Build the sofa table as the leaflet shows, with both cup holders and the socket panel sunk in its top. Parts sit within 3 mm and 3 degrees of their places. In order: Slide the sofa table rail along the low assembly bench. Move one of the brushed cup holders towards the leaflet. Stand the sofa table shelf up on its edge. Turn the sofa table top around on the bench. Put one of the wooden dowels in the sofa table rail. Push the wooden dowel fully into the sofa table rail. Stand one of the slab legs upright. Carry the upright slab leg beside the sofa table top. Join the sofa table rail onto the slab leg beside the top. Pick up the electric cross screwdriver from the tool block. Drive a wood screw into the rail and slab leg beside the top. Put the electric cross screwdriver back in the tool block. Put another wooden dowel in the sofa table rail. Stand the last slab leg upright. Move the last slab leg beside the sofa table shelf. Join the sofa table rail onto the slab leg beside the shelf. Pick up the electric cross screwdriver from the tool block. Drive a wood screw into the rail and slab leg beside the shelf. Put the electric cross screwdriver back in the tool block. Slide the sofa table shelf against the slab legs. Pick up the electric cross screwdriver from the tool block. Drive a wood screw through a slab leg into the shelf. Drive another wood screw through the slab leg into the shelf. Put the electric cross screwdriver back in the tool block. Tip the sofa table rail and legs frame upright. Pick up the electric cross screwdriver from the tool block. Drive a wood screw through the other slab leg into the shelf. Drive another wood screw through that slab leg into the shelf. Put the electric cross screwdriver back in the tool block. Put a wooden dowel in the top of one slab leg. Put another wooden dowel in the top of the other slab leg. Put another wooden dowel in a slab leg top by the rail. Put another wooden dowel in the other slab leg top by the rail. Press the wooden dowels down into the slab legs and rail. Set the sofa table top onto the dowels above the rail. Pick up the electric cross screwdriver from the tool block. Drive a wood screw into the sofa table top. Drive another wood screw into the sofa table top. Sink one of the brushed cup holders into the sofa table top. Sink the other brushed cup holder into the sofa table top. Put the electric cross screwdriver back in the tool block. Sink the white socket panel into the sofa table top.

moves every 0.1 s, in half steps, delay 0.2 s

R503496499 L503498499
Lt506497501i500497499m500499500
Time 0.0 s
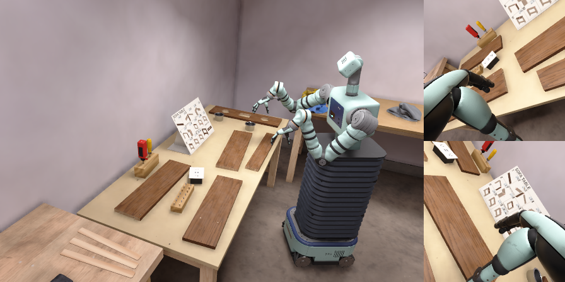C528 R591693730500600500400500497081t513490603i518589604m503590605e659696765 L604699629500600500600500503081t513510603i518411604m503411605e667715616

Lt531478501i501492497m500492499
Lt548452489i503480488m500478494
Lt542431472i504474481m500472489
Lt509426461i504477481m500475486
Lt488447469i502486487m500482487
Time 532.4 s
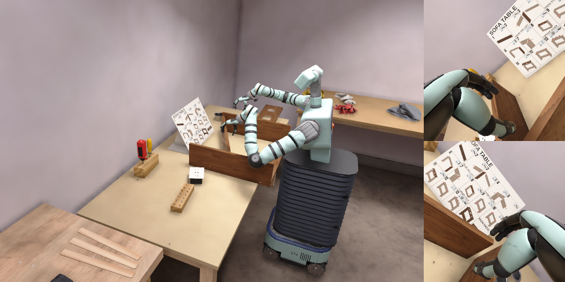C528 R554702760486599504404486522048t513509604i518570605m503570606e647684787 L530702661485599505596515478050t513492605i518430605m503428605e566709595

R423548504497478489500 L505548516498478487500i500498500e490480505
R436542504499482491500 L506540513499482489500e489482507
R449532502500486494500 L507532511499486491500e493490510
R464520501499490496500 L506522508500490494500e494494511
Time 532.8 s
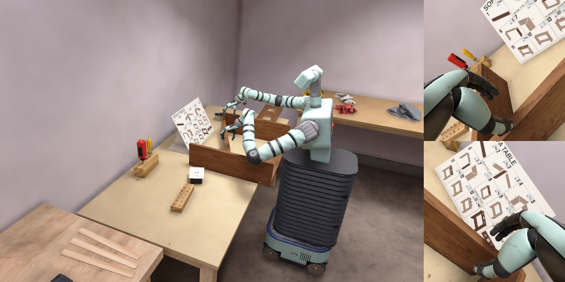C528 R537714761496600500400496505048t513509604i518570605m503570606e633689778 L531714665495600501600505495046t513489605i518431605m503430605e563704596

R477512501501492498500 L504512506499494496500e496494507
L504502501501496498500
R500498500
R503496499
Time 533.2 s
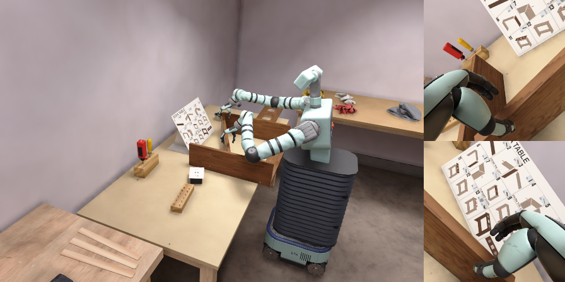C528 R529719761500600500400500497048t513509604i518570605m503570606e625689771 L532719667499600500600501502048t513490605i518430605m503430605e562702597

hold
hold
L502498501
R503500499 L502500501
R503506499 L503506499
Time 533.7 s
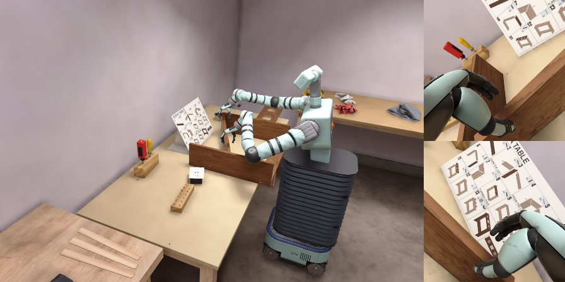C528 R529719761500600500400500497048t513509604i518570605m503570606e625689771 L532719667499600500600501503048t513490605i518430605m503430605e562702597

R503514499 L503514499
R503524499 L503524499
R502532501 L503530499
R502534501 L503532499
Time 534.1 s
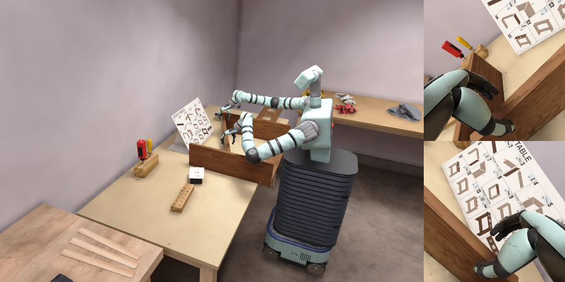C528 R529722761499600500400499497048t513509604i518570605m503570606e625690771 L532722667499600500600501503048t513490605i518430605m503430605e563703597

R504528499 L503528499
R504518499 L503518499
R503508499 L502508501
hold
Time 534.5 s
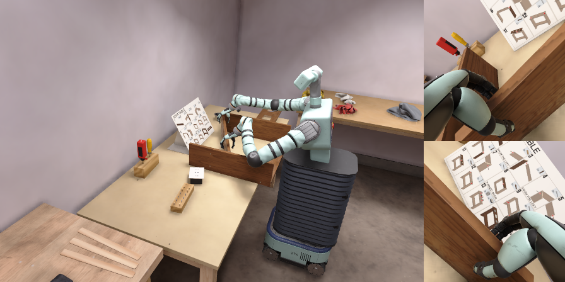C528 R529729762500600500400500497048t513509604i518570605m503570606e626694770 L532729666499600500600501503048t513490605i518430605m503430605e565708596

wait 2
Rt500506500i500495500m500495499 Lt500495500i500505500m500505500
hold
Ri500495500m500495500 Li500505500m500505500
Rt500504500i500495500m500496500 Lt500496500i500505500m500505500
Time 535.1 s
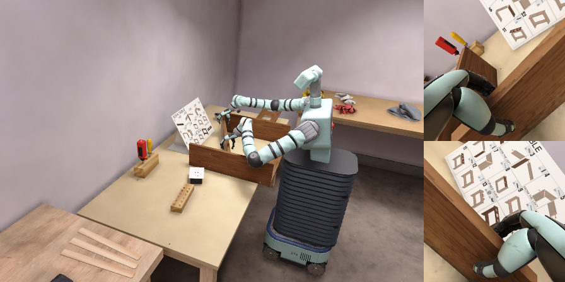C528 R529731762500600500400500497046t513510604i518569605m503569605e626695770 L532731667499600500600501503046t513490605i518431605m503431605e566708596

Rt500504500i500495500m500496500 Lt500496500i500505500m500505500
Ri500495500m500495500 Lt500496500i500505500m500505500
Rt500504500i500495500m500496500 Lt500495500i500505500m500505500
Ri500495500m500496500 Lt500495500i500505500m500505500
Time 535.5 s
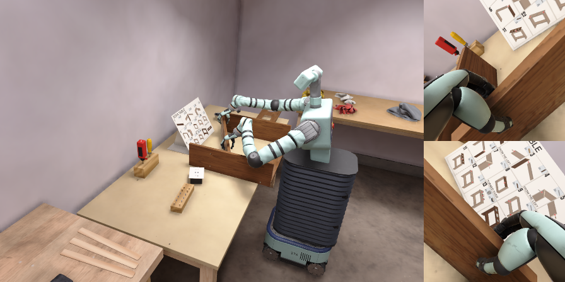C528 R529731762499600500400499497034t513516604i518562605m503563605e626695770 L532731667499600500600501503034t513484605i518438605m504438605e566708596

Rt500504500i500495500m500495500 Lt500495500i500506500m500505500
Rt500504500i500495500 Lt500495500i500506500m500505500
Rt500504500i500495500m500495500 Lt500495500i500506500m500505500
Rt500504500i500495500m500495500 Lt500495500i500506500m500505500
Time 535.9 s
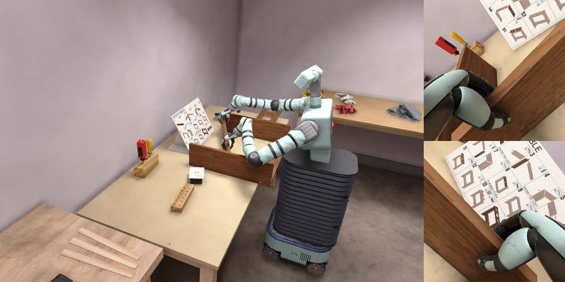C528 R529731762499600500400499497024t513520604i518556605m504557605e626695770 L532731667499600500600501503022t513479605i518444606m504444605e566708596

Rt500504500i499500500m500495500 Lt500499500i500500499m500503500
Rt499499500i500501500m500495500 Lt501487496i499508497m500503498
Rt500506498i500495498m500499499 Lt502476491i499514494m500506497
Rt501517494i500487495m500495497 Lt503469486i499519492m500509496
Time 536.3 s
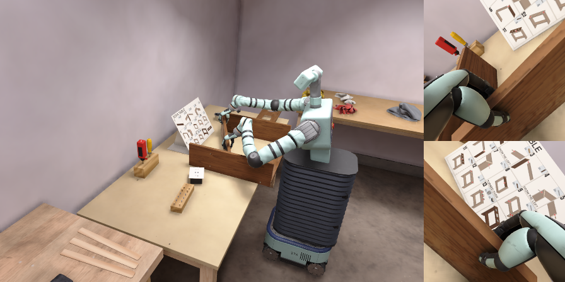C528 R529731762499600500400499497017t513523605i517553606m504552606e626695770 L532730667499600500600501503016t513477605i518448606m504448606e566708596

Rt503527490i499481493m500492496 L503496499i499519492m500509496
Rt503527489i499481492m500490496 Li499520492m501510496
hold
Ri496481492 Li502520491
Rt502528488
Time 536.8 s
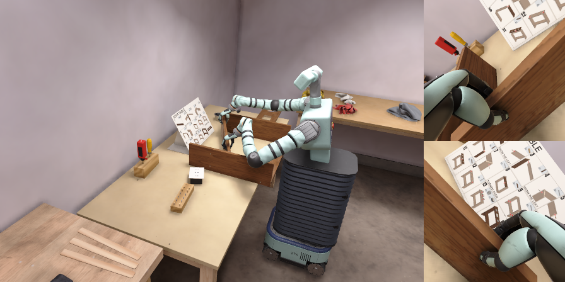C528 R529731762499600500400499497013t513525604i520551605m503551605e626695770 L532731667499600500600501503013t512474604i515449605m503448605e566708596

Rm501492496
hold
L503494499
R504492499 L503492499
R508488501500502500500 L499488497500502500500
